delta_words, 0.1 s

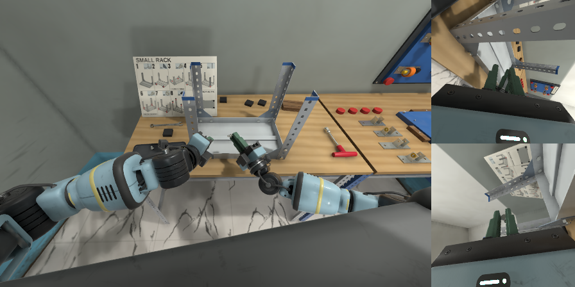R 74 445 422, -54 -24 80, -33 94 6, 12. L -27 410 360, 35 49 80, 49 -82 29, 22. Base. Head -10 49. Camera 577, 0 75 66, 100 0 0

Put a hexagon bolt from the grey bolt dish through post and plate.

R right 27 up 18 near 13 tipaway 0 close 12 L left 54 up 11 near 27 tipnear 8 cw 6 tipleft 13 B500500500 E499500
